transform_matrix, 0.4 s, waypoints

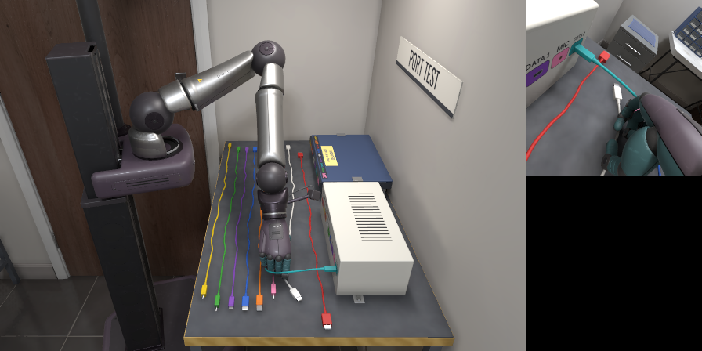R 327 -353 -3, 6 -2 -100, -26 -96 0, 6, tips 18 31 107, 18 62 107, 6 43 74, -10 40 66, -21 39 59. Base. Camera 104 -1018 710, 21 82 -52, 97 -26 -1
matrix: 0.963 -0.263 0.064 0.327 -0.262 -0.965 -0.020 -0.353 0.067 0.002 -0.998 -0.003; gripper: 0.006; thumb: 0.018 0.031 0.107; index: 0.018 0.062 0.107; middle: 0.006 0.043 0.074; ring: -0.010 0.040 0.066; little: -0.021 0.039 0.059
base: 0.000 0.000 0.000

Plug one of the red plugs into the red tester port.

matrix: 0.962 -0.265 0.064 0.326 -0.264 -0.964 -0.018 -0.356 0.067 0.000 -0.998 0.011; gripper: 0.007; thumb: 0.017 0.032 0.106; index: 0.018 0.063 0.108; ring: -0.010 0.041 0.067
